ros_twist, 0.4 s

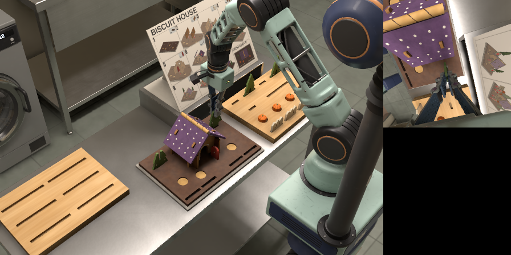R 503 -82 102, 0 -1 -100, 100 -2 0, 7. Base. Camera -288 825 1196, 50 -51 -70, -71 -71 0

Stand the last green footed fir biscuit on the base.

twist: {linear: {x: -0.002, y: -0.002, z: -0.009}, angular: {x: 0.00, y: -0.03, z: 0.00}}
gripper: {position: 0.008}
cmd_vel: {linear: {x: 0.000, y: 0.000}, angular: {z: 0.000}}
